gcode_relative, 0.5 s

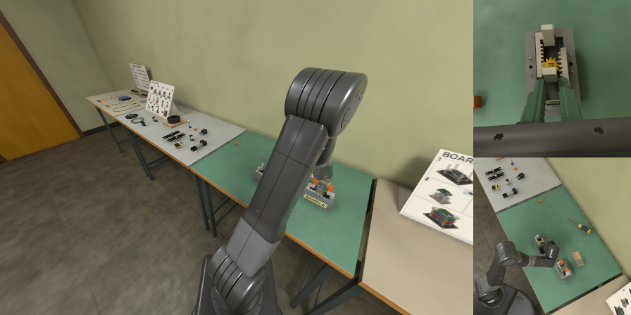R 491 -188 93, 40 50 -77, 78 -62 0, 15. Base. Camera -82 -1 618, 79 1 -61, 1 -100 0

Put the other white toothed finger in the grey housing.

G91 G1 X-1.0 Y0.3 Z-12.2 A0.0 B0.0 C0.0 S0.2
